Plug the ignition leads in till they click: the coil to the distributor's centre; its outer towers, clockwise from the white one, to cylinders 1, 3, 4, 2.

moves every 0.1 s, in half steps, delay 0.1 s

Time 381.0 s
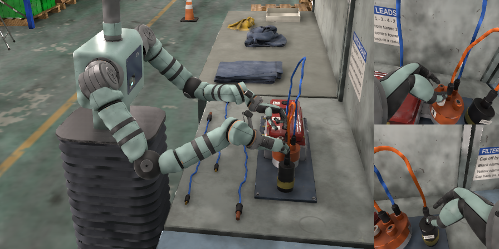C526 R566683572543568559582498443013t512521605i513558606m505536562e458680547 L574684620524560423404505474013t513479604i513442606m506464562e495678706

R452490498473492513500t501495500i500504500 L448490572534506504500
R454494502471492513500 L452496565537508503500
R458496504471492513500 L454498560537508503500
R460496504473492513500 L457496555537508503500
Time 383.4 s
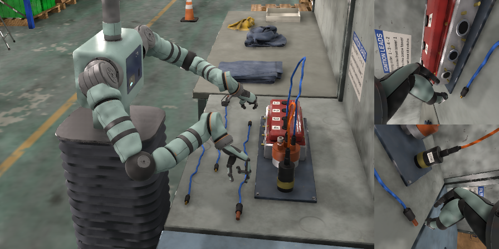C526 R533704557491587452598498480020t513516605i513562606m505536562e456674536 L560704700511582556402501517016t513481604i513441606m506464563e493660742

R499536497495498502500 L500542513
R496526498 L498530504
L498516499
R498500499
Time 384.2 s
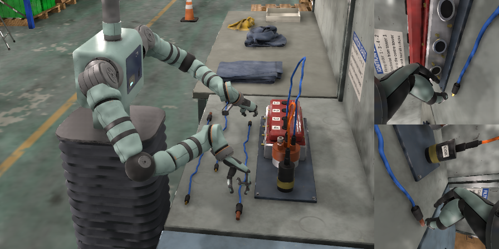C526 R533713556490585448598500481020t513516605i513562606m505536562e455675537 L560715704511580558402500518016t513481604i513440606m506464563e491663742

R498540495503500499500 L499538506503500499500
R496542489 L500542513e501506494
R496536487 L500536513
R496528487 L499524515
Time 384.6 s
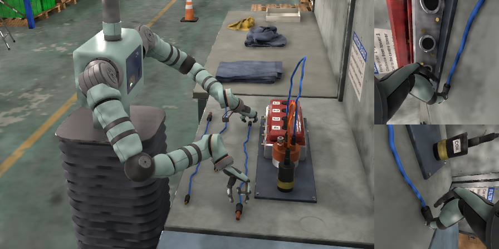C526 R533724554490585448598500481020t513516605i513562606m505536562e455675537 L561725706511580559402500518016t513481604i513440606m506464563e491665741

R495516488 L501514512
R496506494 L500508509
R497502496
hold
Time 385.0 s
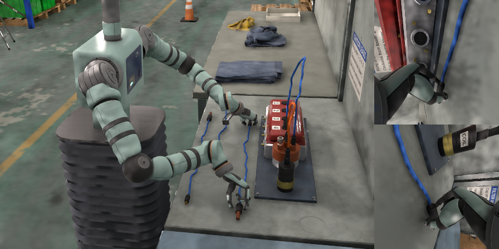C526 R532726553490585448598500481020t513516605i513562606m505536562e454675536 L561727708511580559402500518016t513481604i513441606m506464563e490665741

hold
Rt500503500i500496500 Lt500497500i500504500
Rt500506500i500494500 Lt500494500i500506500
Ri500494500 Li500506500
Rt500505500i500493500 Lt500495500i500506500
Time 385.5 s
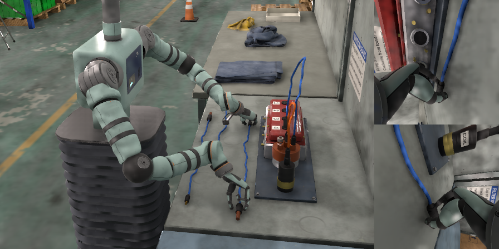C526 R532727552490585448598500481015t513520605i513558606m505536562e454675536 L561727708511580559402500518011t513478605i513444606m506464563e490665741

Rt499505500i500493500 Lt500496500i500507500
Rt500504500i501493500 Lt500496500i501507500
Rt500501500i501496499 Lt500498500i500502499
Rt501506498i502491497m500500499 Lt500495498i501507497m500500499
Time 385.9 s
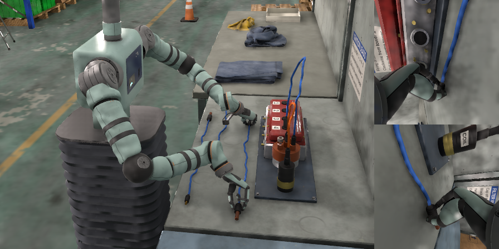C526 R532727552490585448598500481009t513523605i513554606m505536562e454675536 L561727708511580559402500518006t513474605i513449606m506464563e490665741

Rt501512496i502487495m500500497 Lt501489496i502512495m500500497
Rt502516495i502485494 Lt501485495i503516494
Rm500500497 Lt501485495m500500497
Ri502486495m500500497 Lm500500497
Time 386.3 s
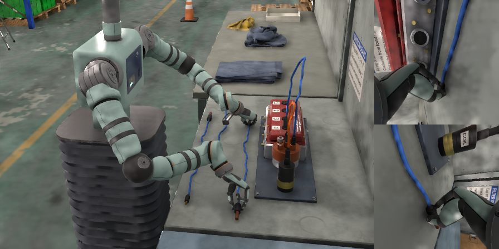C526 R532727552490585449598500481007t513524604i514551605m505536560e454675536 L561727708511580559402500518004t513474604i514451605m506463560e490665741

Rt501515496
Rm500500497 Lm500500497
hold
R499494502 L498496499497500501500
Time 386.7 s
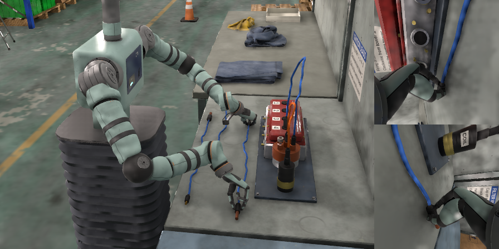C526 R532727552490585449598500481005t513526604i513550605m506536556e454675536 L561727708511580559402500518004t513473604i514451605m506463557e490665741

R498474499509500500500m500500498 L497488501490500502500t502486495m500500498
R496452498520500496500 L496480503480500504500
R490428497528500494500e481474462 L491478504472500506500
R483412498532500494500m500501498e478466455 L485478504466500505500m500499498
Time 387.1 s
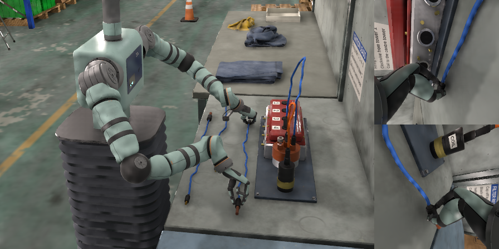C526 R532718553493591460598500481005t513526604i513550605m506537554e451672531 L560725708509587548402500518004t513473604i514451605m506463555e489661746

R480404499537500494500e476464454 L483472503463500506500
R482402500538500492500e475462456 L481464502463500506500
R482404500537500494500 L482450500463500506500
R481408497537500494500 L482434500462500508500
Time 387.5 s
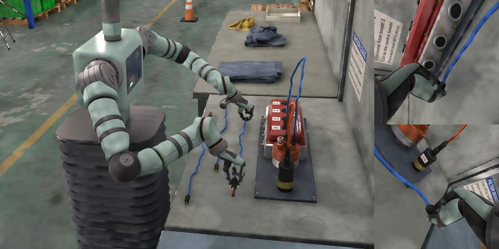C526 R529700553497598483598500482005t513526604i513550605m506538553e447666523 L557719707505597526402501518004t513473604i514451605m506462553e485656753

R481422497537500494500 L483418503462500508500
R483436498537500494500 L483406503462500508500
R487452498537502494500 L487404500462500508500
R495466497539502493500 L494406495462500508500
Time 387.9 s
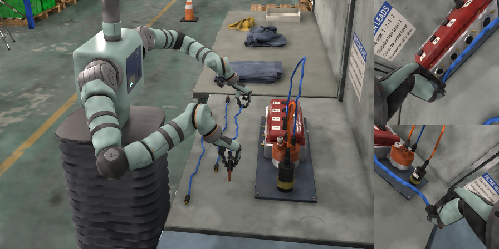C526 R525684554502599510598500482005t513526604i513550605m506538553e440658516 L554702707500600498402500518004t513473604i514451605m506462553e480641762

R499480497539500493500 L498416490462500508500
R498488499537500494500 L496428485463500506500t503486496
R499494502535500493500 L493444474463500506500
R499498506536500491500 L492462462462500508500
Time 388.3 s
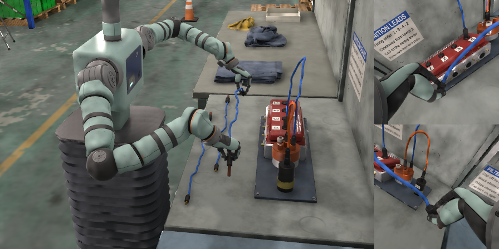C526 R525680555507592538598501482005t513526604i513550605m506538553e433658515 L553685703495595470402500518004t513473604i514451605m506462553e477628767

R500500509538500492500e477536520 L489482454462500508500e504508497
R500502509535500493500t502513495 L489494445463500506500
R504502504525502495500 L494496432474498503500
R508502497513504497500 L497494420484494501500
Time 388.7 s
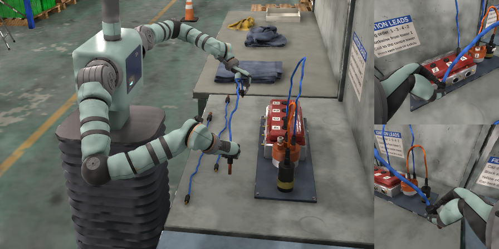C526 R526681557512578562598500481005t513526604i513550605m506538553e428665519 L551681689491583445402500517004t514473604i514451605m506462553e478631766

R510502494508506497500 L500492411487492500500
R510502494508506497500 L503492405487492500500
R507502495506506496500 L505492404484490501500
R507500495506506496500 L512492405482488500500
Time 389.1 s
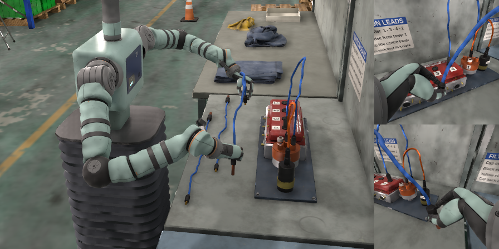C526 R529682556516574566597500477005t513526603i513550605m506538553e428668520 L552680668494576436401501511004t514473604i514451605m506462553e486644758

R506500496508506497500 L524492411482488500500
R506500496508506497500 L538494416482488500500
R507500495507506499500 L552496423482488500500
R507498495507504499500 L562498430482488500500
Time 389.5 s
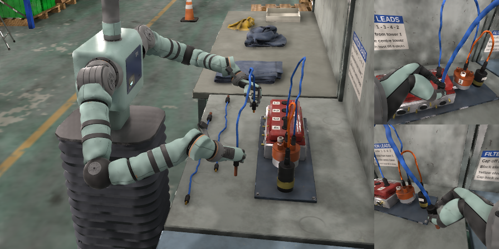C526 R531682555520570569596500473005t513526603i513550605m506538553e428669522 L559679651499568427400501503004t514473604i514451605m506462553e493655747

R508498497506504496500 L568498436484488501500
R508498497506506496500 L569498438485490499500
R506498496508506497500 L567498437487490500500
R506498496508506497500 L563502433489492499500
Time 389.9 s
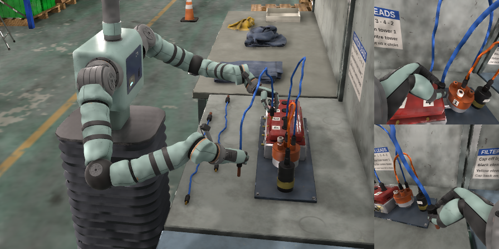C526 R533682554523566572595500469005t513526603i513550605m506538553e429671523 L574679636504559419400500496004t514473604i514451605m506462553e501662729

R508498497508506497500 L553506430494494499500
R509498496506504496500 L542510429t500486495i502516494
R509496496505504498500 L526512435
R509496496 L513514444
